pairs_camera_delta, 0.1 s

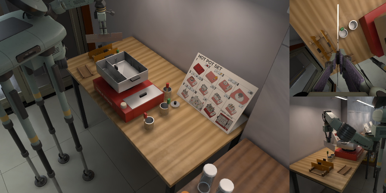R -282 -446 1659, -1 72 69, 13 68 -72, 7. Base. Camera 1080, 0 -73 -68

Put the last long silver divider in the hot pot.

position x=+31 y=+21 z=-54 rotation rx=-0.5 ry=+8.0 rz=+7.6 grip=-7 | base forward=+0 left=+0 turn_left=+0.0
